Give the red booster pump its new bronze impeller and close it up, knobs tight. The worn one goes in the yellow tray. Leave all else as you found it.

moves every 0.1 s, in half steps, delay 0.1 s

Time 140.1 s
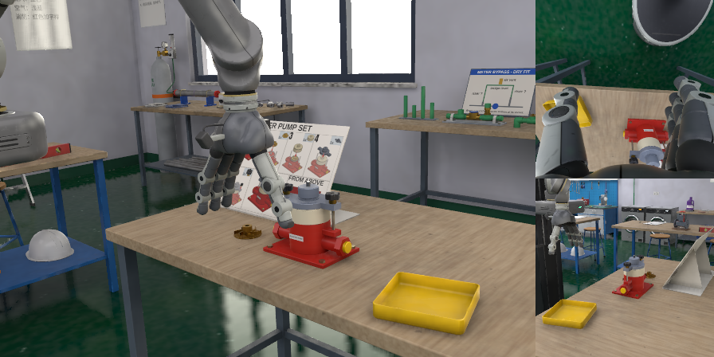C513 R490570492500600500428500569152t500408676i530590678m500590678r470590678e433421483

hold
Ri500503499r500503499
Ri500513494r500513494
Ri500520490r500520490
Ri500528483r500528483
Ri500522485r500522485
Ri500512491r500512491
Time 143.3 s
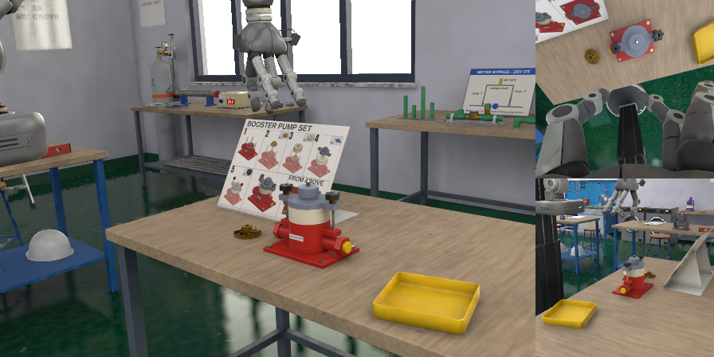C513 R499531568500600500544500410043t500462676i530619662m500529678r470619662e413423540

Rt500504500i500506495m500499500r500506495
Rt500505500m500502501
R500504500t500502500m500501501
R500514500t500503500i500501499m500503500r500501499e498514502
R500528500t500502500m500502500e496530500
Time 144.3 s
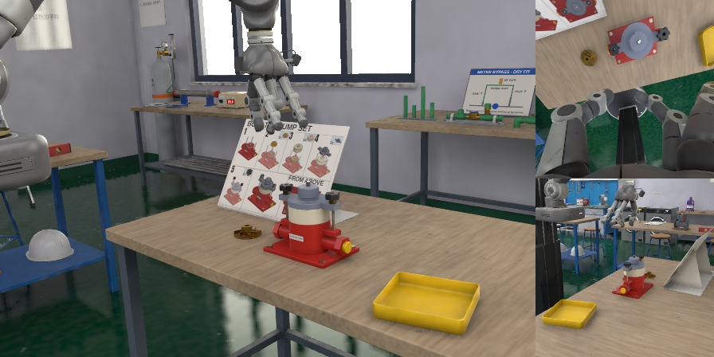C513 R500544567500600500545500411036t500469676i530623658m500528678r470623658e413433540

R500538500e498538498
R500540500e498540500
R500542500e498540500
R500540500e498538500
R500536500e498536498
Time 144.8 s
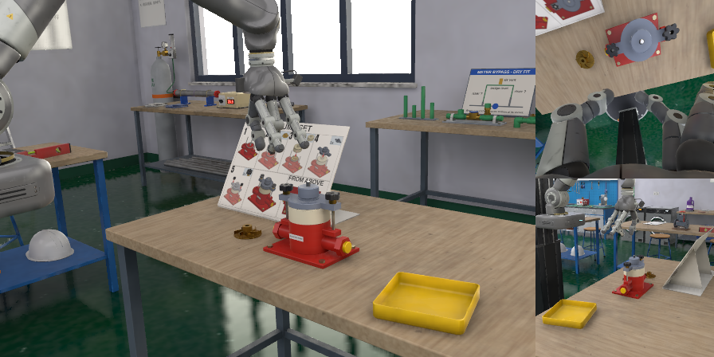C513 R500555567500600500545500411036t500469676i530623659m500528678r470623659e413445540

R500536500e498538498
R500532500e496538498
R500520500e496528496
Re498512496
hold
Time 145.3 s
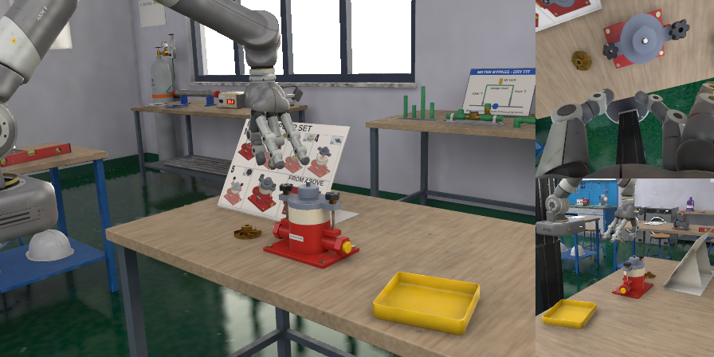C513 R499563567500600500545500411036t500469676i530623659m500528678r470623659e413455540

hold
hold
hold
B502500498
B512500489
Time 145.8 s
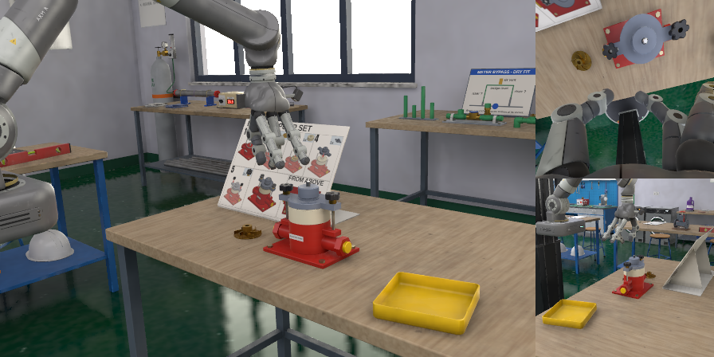C513 R500563567500600500545500411036t500469676i530623659m500528678r470623659e413455540

B527499474
R506506502 B540499460
R506506500 B548498455
B549498453
B542498459
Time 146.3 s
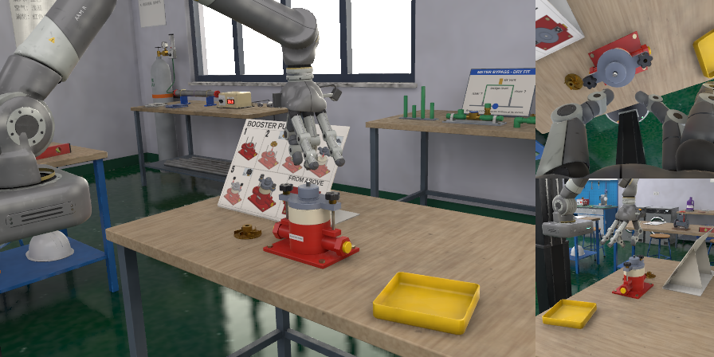C513 R524563562500600500533500406036t500469676i530623659m500528678r470623659e431455545

B529499472
B514500488
R494496502
hold
hold
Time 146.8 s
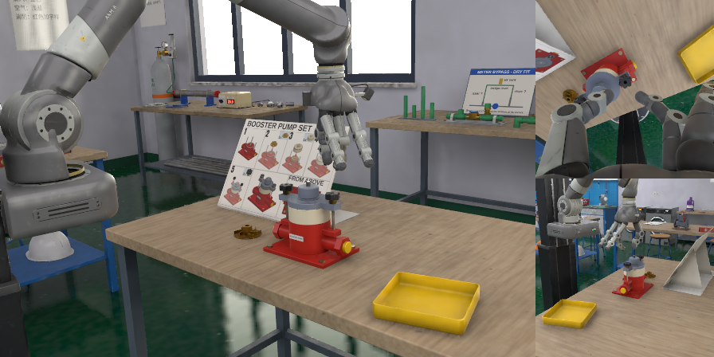C513 R536563558500600500527500404036t500469676i530623659m500528678r470623659e447455548

hold
R502524500
R504542498
R504534500
hold
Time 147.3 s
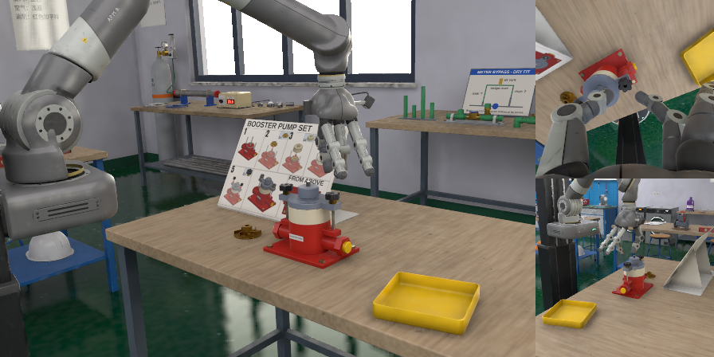C513 R537568558500600500527500404036t500469676i530623659m500528678r470623659e448457549

hold
hold
hold
hold
hold
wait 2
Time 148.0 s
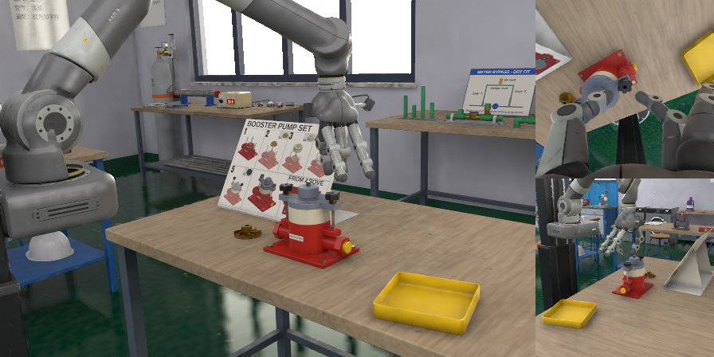C513 R537569558500600500527500404036t500469676i530623659m500528678r470623659e449457549

R498516498
R494532498
R496544498500502500500
R496546498
R496540498
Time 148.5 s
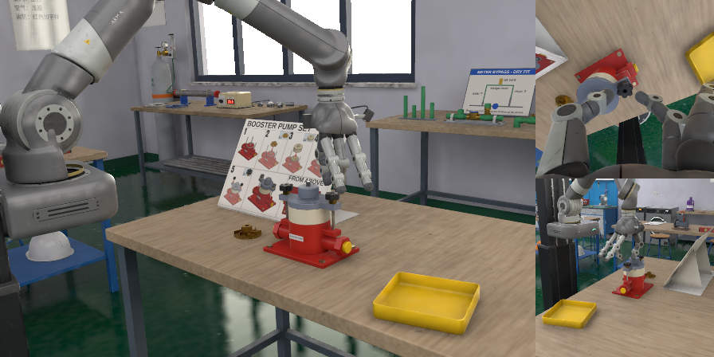C513 R536576557500600500526500403036t500469676i530623659m500528678r470623659e450459550

R500526498
R500512500
hold
hold
R500500500
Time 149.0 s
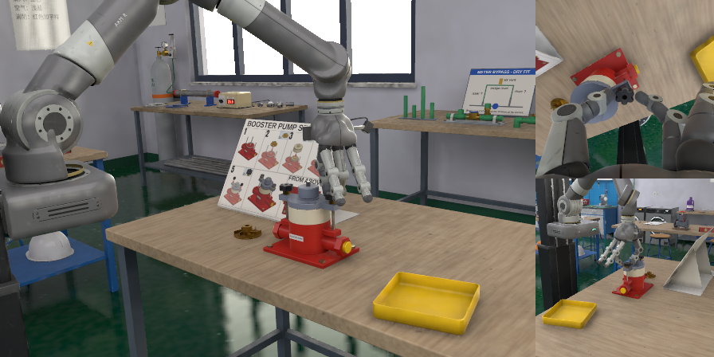C513 R536581557500600500526500403036t500469676i530623659m500528678r470623659e452461551

Rt500504500i500502498m500496500r500502498
Rt500511500m500489500
Rt500506498i500501499m500490497r500501499
Rt500502500i500502498m500500501r500502498
Rt500509497i500501499m500486495r500501499
Rt500520493i500498502m500470488r500498502
R500500500500494500500t500528488i500494505m500458478r500494505
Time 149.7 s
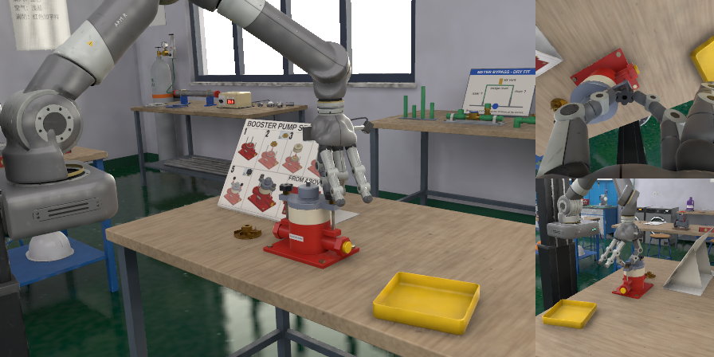C513 R536581557500600500526500403026t500474676i530621660m500524678r470621660e452461551

R500498500502460500500i500492506m500460479r500492506
R500498500502426500500t500528488i500492506m500459478r500492506
R500498500500414500500t500527488i500494504r500494504
R500498500500412500500i500498502r500498501
R500498500500410500500
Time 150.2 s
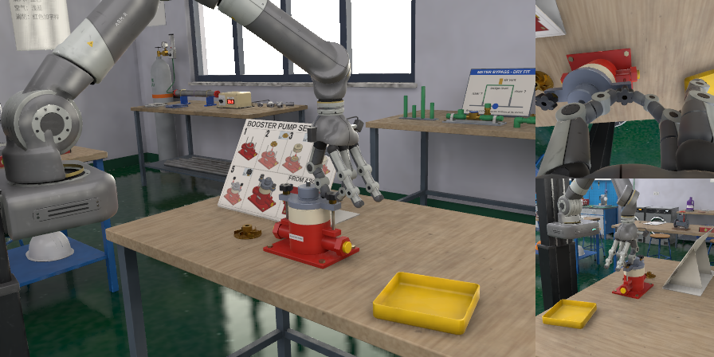C513 R536581557500600500567500425022t500476675i530608670m500522677r470608670e453459546

R500498500502410500500i500501499r500502499
R500498500502410500500i500499500
R500498500500410500500i500497502
R500498500500412500500i500495503
R500498500500418502500
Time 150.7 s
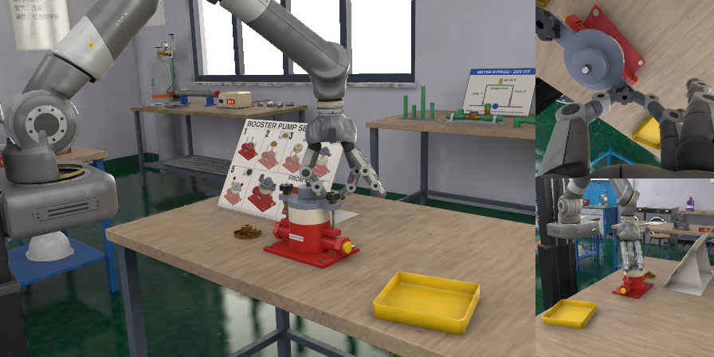C513 R536581557500600500600500504022t500476675i530607671m500522677r470606671e456457538

R500498500500450502500
R500498500500484500500
hold
hold
hold
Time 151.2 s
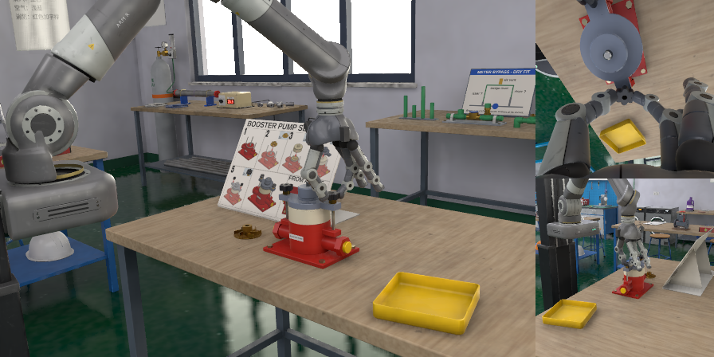C513 R536581557500600500590500543022t500476675i530603673m500522677r470607671e457457534

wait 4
R500496500
hold
hold
R502498502t500514495m500478491
Rt500501500m500499500r500501500
R508500503t500499500m500501500
R513502507t500498500m500503500
R515504507t500498499m500504500r500500501
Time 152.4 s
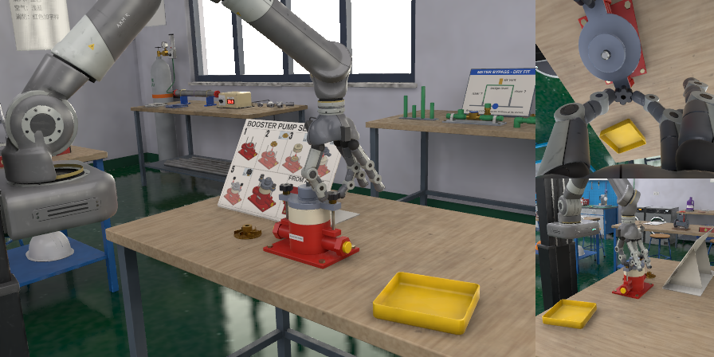C513 R537581557500600500591500542027t500471676i530603673m500522678r470607671e458458534

R519508507t500496499i500506496m500509500r500504497
R526508494t500495499i500513491m500509500r500511492
R533506481i500517488r500508494
R539504483i500514490r500515488
R540500497i500510492
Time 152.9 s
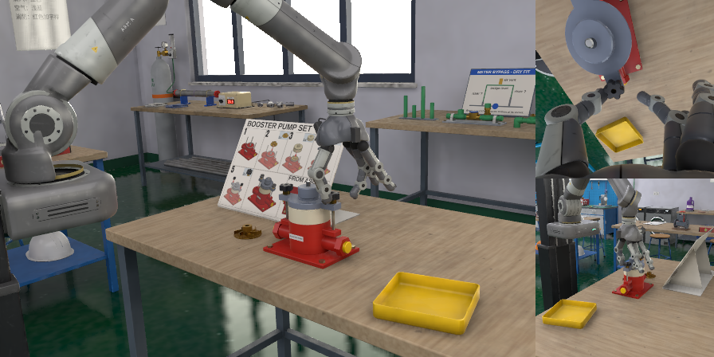C513 R543582556499600500591501542050t500459676i530616664m500532678r470613667e461461534

R537500513t500506498m500501500
R530500528t500507498i500503497r500508493
R515502541t500508498i500504497r500505496
R500502548r500505496
R481502544t500503500i500503497
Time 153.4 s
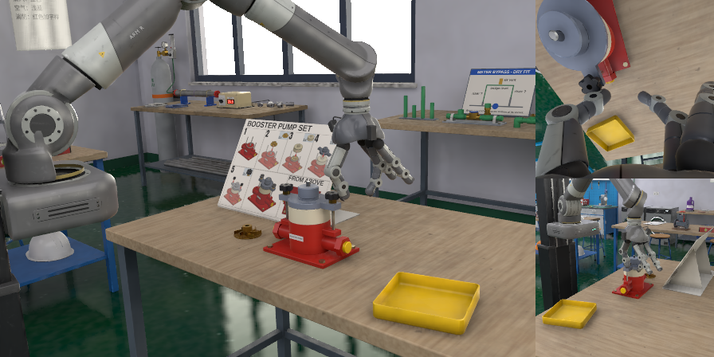C513 R551582560500600500590500543044t500466674i530623659m500533678r470623658e466467536

R471500534t500500501i500501499
R461500521t500497502
R456502505t500496502r500502498
R461502489t500494502
R468502472t500493502
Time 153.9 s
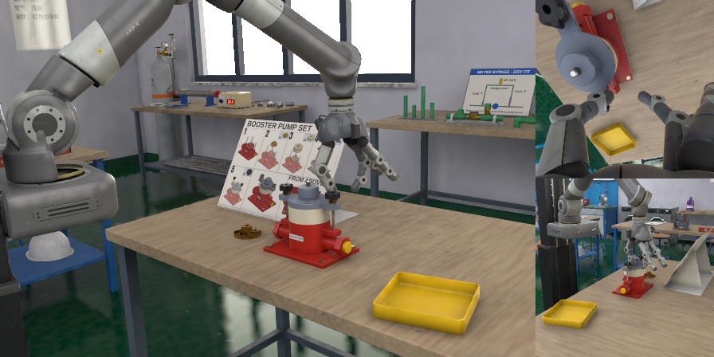C513 R542582567500600500590500543041t500469675i530625657m500533678r470623659e462463539

R481502459t500492502
R496502452t500492502
R514500453
R527500462
R536502477t500502500
